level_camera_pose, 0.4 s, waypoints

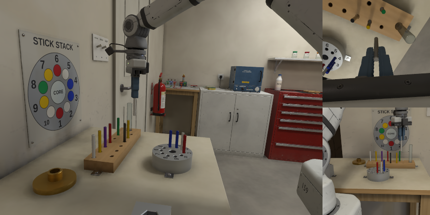R -89 98 693, 0 100 0, -34 0 94, 8. Camera 283, 1 20 98, 100 -5 0
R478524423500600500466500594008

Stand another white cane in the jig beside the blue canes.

R502523396500600500466500594000
